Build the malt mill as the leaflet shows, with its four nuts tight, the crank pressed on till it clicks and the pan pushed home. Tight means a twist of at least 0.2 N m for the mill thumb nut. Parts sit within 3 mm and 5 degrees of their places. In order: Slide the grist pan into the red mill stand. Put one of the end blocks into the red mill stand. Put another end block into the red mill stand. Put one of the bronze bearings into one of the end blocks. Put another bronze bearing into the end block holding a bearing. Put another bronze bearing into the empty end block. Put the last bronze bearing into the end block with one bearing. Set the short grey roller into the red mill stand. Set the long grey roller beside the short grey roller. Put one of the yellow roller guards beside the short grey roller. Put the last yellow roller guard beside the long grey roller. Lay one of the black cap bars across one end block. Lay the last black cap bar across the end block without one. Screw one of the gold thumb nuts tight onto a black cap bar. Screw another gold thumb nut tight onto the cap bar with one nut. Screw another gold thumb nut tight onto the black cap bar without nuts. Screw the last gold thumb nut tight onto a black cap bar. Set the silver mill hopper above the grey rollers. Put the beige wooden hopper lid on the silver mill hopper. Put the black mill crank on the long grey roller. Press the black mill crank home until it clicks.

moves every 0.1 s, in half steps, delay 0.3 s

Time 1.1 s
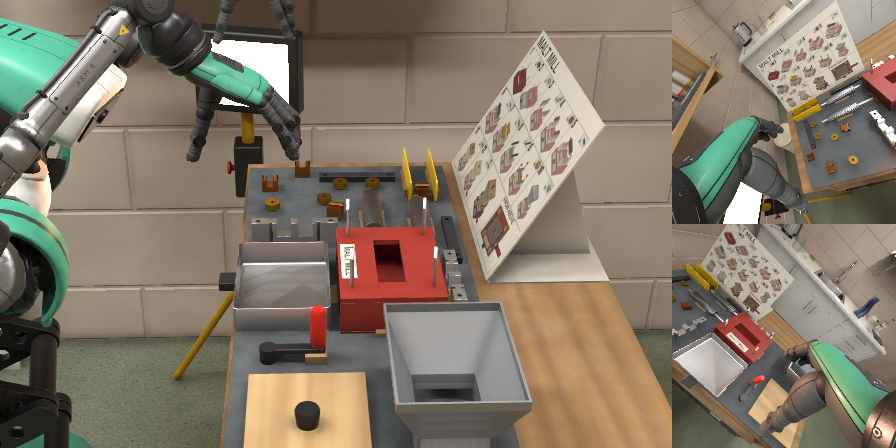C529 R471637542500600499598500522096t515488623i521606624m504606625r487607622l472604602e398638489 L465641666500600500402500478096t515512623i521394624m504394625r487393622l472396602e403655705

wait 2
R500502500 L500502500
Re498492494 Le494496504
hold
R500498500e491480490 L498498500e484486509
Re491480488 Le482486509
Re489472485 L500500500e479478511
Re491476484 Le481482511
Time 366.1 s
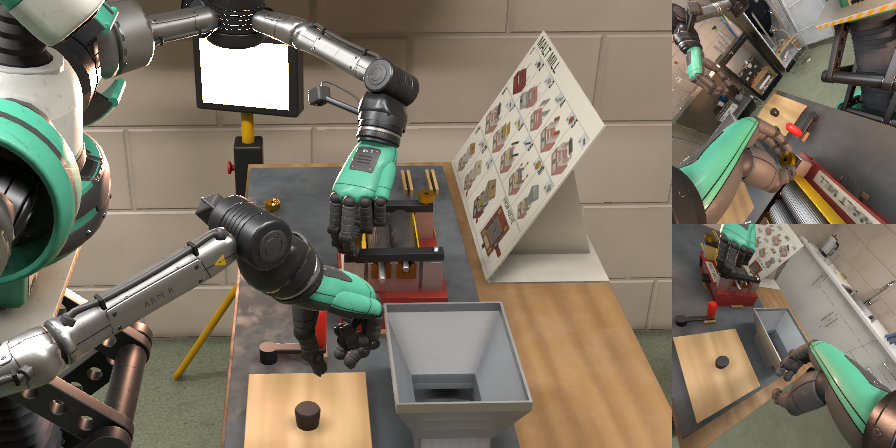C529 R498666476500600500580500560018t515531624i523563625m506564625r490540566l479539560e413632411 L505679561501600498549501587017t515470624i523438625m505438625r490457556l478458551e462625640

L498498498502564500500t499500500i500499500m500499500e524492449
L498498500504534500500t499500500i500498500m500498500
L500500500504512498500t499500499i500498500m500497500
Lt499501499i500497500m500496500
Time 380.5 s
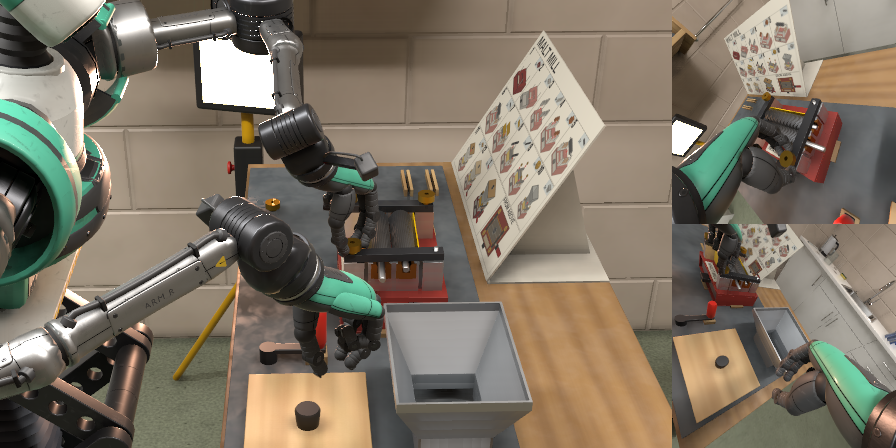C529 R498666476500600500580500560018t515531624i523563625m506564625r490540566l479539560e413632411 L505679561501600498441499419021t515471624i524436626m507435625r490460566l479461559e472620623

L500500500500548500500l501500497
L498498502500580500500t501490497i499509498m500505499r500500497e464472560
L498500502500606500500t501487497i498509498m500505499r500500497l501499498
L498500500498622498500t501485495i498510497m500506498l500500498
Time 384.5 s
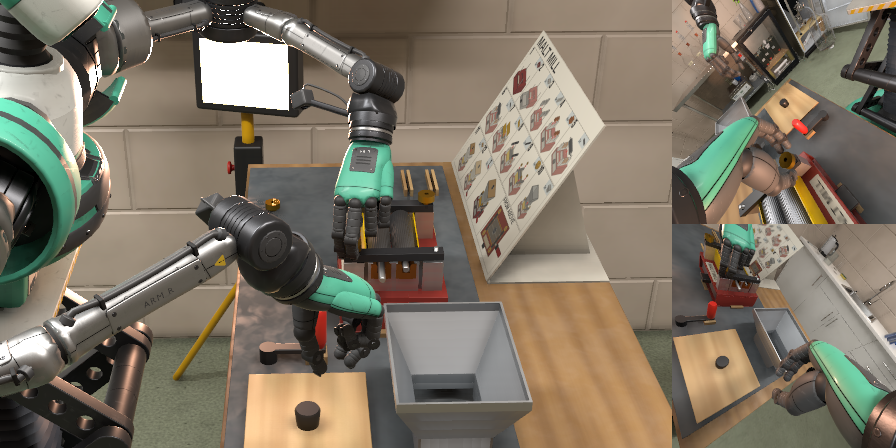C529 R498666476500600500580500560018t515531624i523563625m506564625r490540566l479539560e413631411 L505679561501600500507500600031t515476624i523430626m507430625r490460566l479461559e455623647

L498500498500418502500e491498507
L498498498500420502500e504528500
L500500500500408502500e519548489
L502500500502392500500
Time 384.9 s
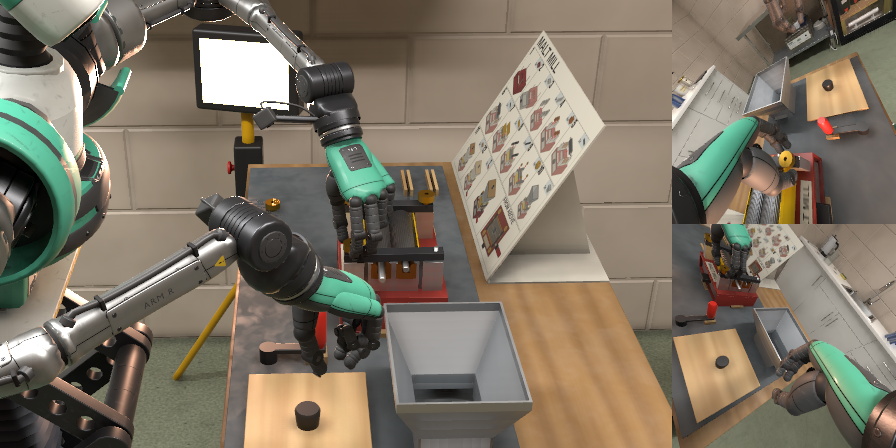C529 R498666476500600500580500560018t515531624i523563625m506564625r490540566l479539560e413632411 L505679561501600499446501584031t515476624i523430626m507430625r490460566l479461559e449616652

L502500500502382500500
L502500498502376500500i500501500m500501500
L500498500502374502500t500495500i500506500m500505500e582508409
L500500500502374502500e577498401
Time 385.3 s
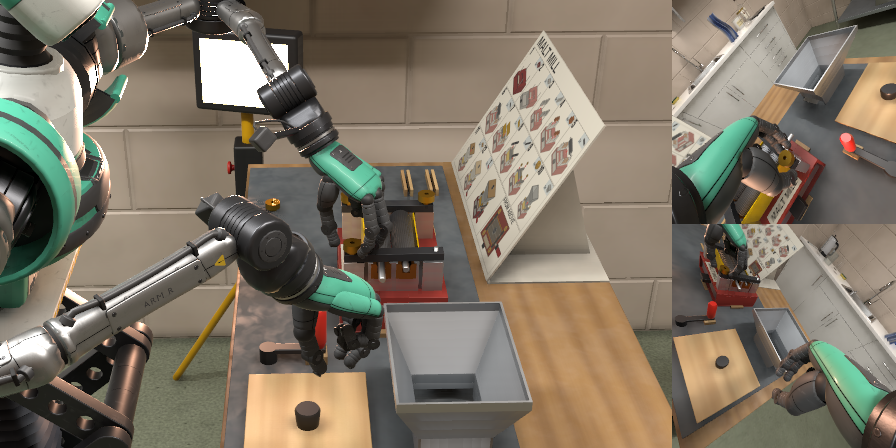C529 R498666476500600500580500560018t515531624i523563625m506564625r490540566l479539560e413632411 L505679561500600498406500534031t515476624i523430626m507430625r490460566l479461559e452622650

L500498500504390502500t500495500i500506500m500505500e563472404
L498498500504414502500t500496500i500506500m500505500e544460421
L498498502504446502500t500501500i500501500m500506500
L498498502502476502500t501496499i500503499m499503499
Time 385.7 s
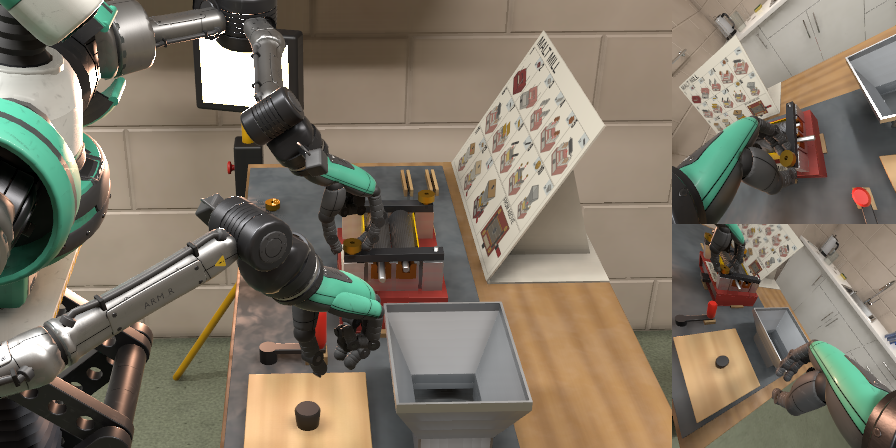C529 R498666476500600500580500560018t515531624i523563625m506564625r490540566l479539560e413632411 L505679561501600497413499450024t515473624i523434626m507434625r490460566l479461559e467623633

Lt502487496i499507497m499506496r500500498l500500498
L496500500t503478493i498511496m499510495r500500497
L498500500502514500500t502478492i498511496m500510495l501500497e496490506
L498498500500538500500i498512496m500510496r500500497
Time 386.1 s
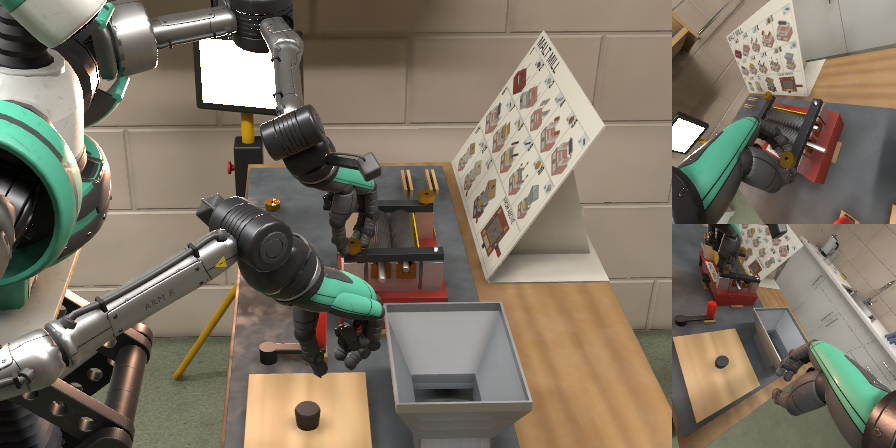C529 R498666476500600500580500560018t515531624i523563625m506564625r490540566l479539560e413632411 L505679561501600498442499419020t515472624i524437626m507436626r490460566l479461559e472619623

L498498500500572500500t501479493r500500497l501500498
L498500502500602500500r500500497l500500498e453484575
L498498500500618498500r500500497l500500498
L498498500498624498500e421500597
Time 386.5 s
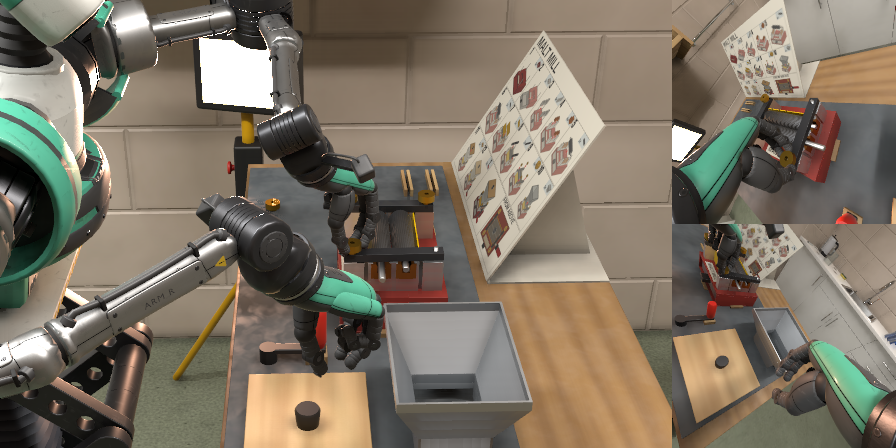C529 R498666476500600500580500560018t515531624i523563625m506564625r490540566l479539560e413631411 L505679561501600499433499426017t516469624i524438625m506437625r490460563l479461556e471617625

L496498500498622498500r500499497l500499498
L496498500498614498500e429504565
L496498498498606498500
L496498498498596498500m499512495r499499499l500499499
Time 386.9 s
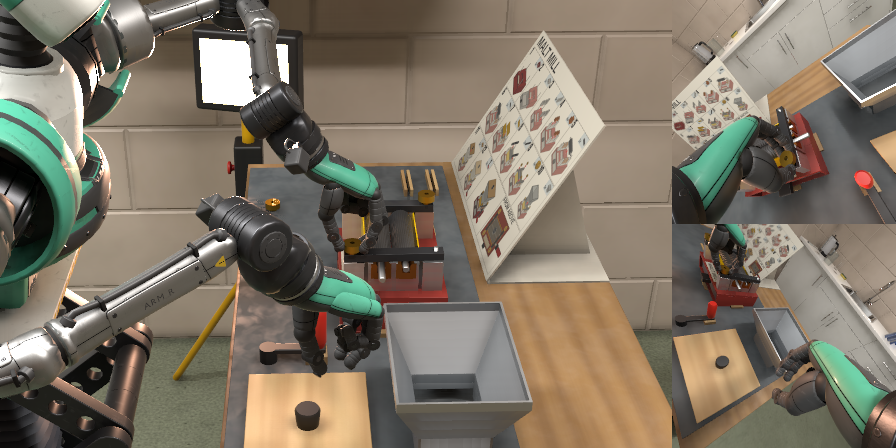C529 R498666476500600500580500560018t515531624i523563625m506564625r490540566l479539560e413632411 L505679561500600499400500494016t515469624i524438625m506437625r491460559l479460554e460616642

L498498500498588498500
L498498500498584498500
L498498498498582498500r500499499l500499499
L498498498498582500500e519536489
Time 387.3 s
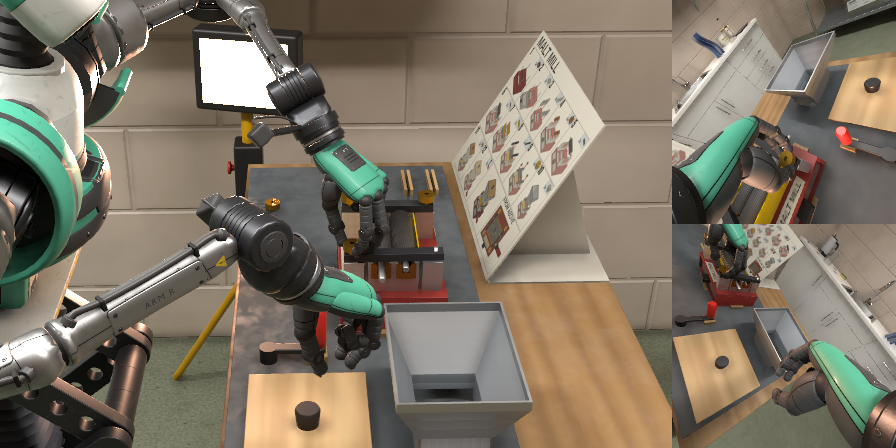C529 R498666476500600500580500560018t515531624i523563625m506564625r490540566l479539560e413632411 L505679561500600500423500564016t514469624i524438625m506436625r490459557l479459552e449617652

L498498498498588500500e529552480
L498498500500604500500
L498498498500618498500
L498498498500626498500
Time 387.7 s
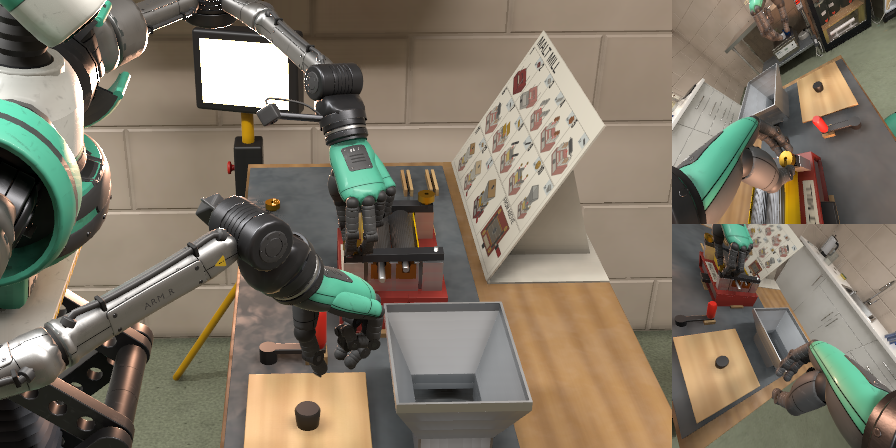C529 R498666476500600500580500560018t515531624i523563625m506564625r490540566l479539560e413632411 L505680561501600499471501596016t514469624i524439625m505437625r490458556l478458551e450620652

L498498498500626498500e572506411
L498498498500626498500e567488404
L498496498502618498500t501486496i498507498m500506497
L498496500502596498500t499496499i500502499m500501499e539486426
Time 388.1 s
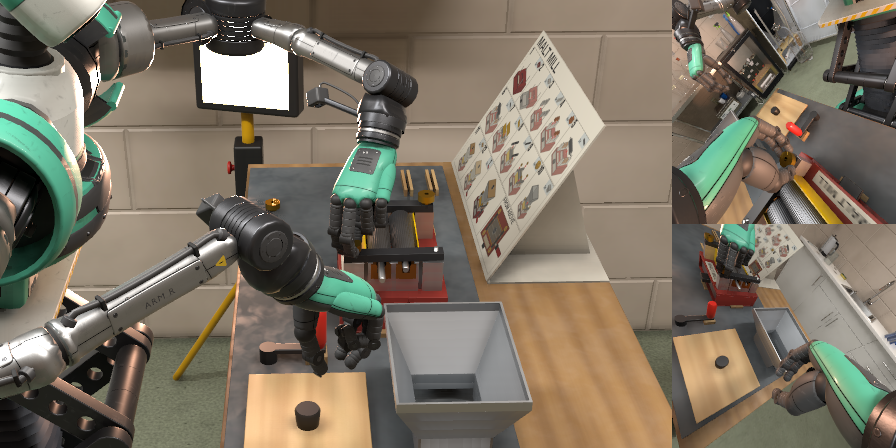C529 R498666476500600500580500560018t515531624i523563625m506564625r490540566l479539560e413632411 L505680561501600499547501588016t514470624i524439625m505437625r490458556l478458551e461629640

L498498500502568498500t498500500i500499500m500498500
L498498500502536498500t497500500i500498500m500497501
Lt497500499i500498500m500497501
Lt498500499i500497500m500497500
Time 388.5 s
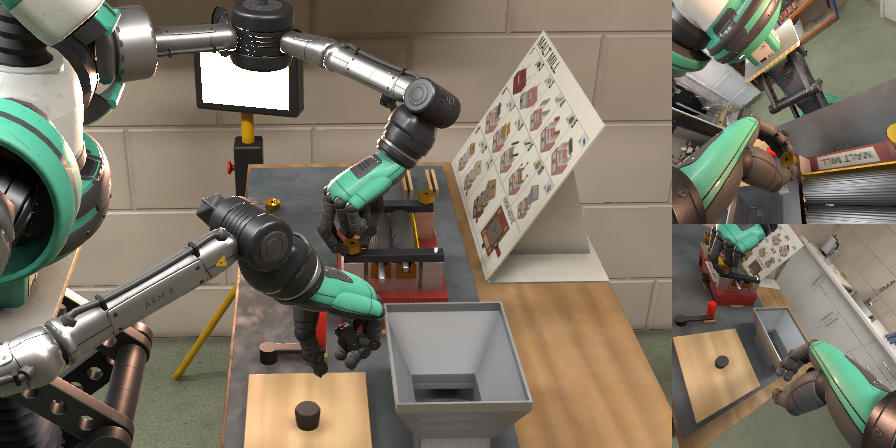C529 R498666476500600500580500560018t515531624i523563625m506564625r490540566l479539560e413632411 L505679561500600497596500527018t518471624i524439625m505439624r490458556l478458551e472627623

Lt499503499i500494500m500495500r500501502l500501501
Lm500495500r500503503l501502505
Lm501497500r500501506l500501503
L500500502500488500500r500501504l501502505
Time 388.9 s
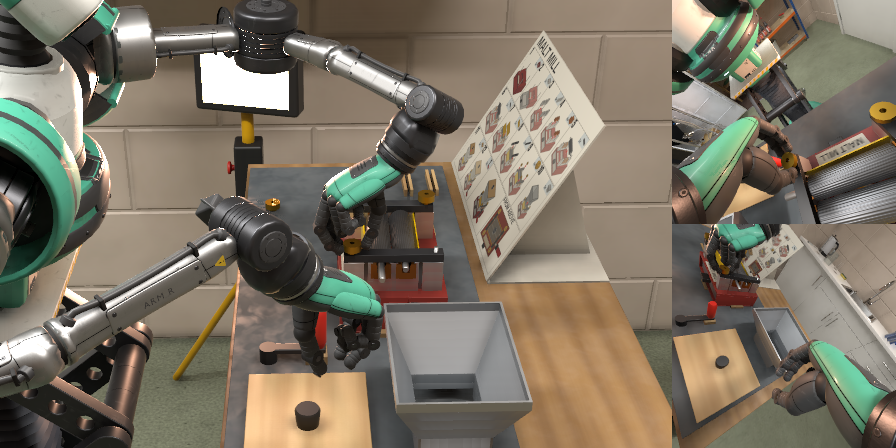C529 R498666476500600500580500560018t515531624i523563625m506564625r490540566l479539560e413632411 L505679561500600498599500512023t515474624i524436625m505435625r490458556l478458551e473626620

L500500500500466500500i500499500r500500503l500501504
L500500500500434500500r500500502e479502547
L500500502500406500500r500500502l500500502
L500498504500388502500r500500502e448500587
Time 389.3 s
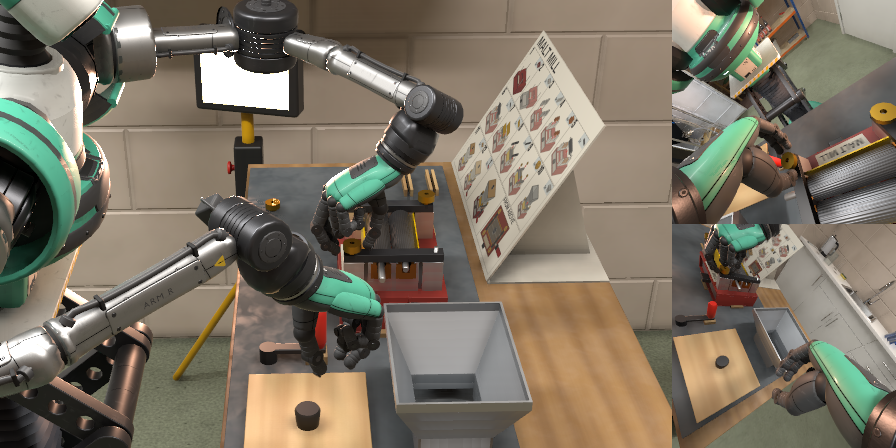C529 R498666476500600500580500560018t515531624i523563625m506564625r490540566l479539560e413632411 L505679561501600498599500514031t515477624i524431625m506431625r490460561l478460555e473626620

L500498502498380502500r500500502l501500501
L500498500498378502500r500500502e430490587
L498500500498380502500
L498498500498386500500
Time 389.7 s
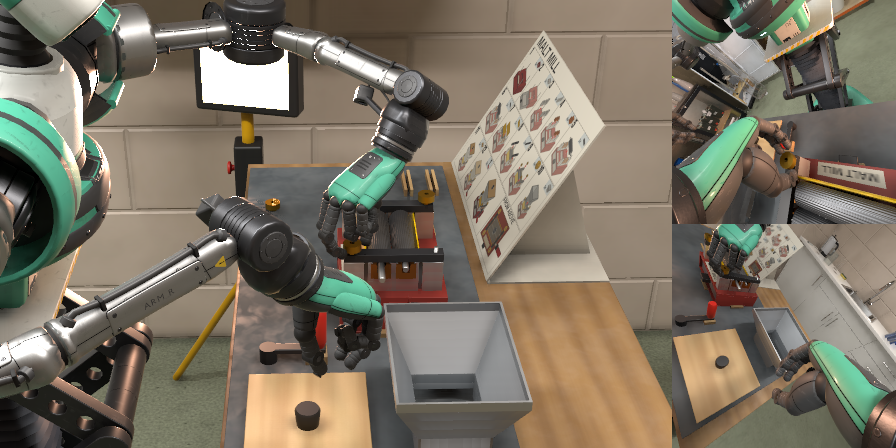C529 R498666476500600500580500560018t515531624i523563625m506564625r490540566l479539560e413632411 L505680561501600499574500567031t514477624i524430625m506431625r490460564l478461559e467627633

L500498500498398500500e445474548
L500496500498408500500
L498498500498412500500
L498498498498414500500
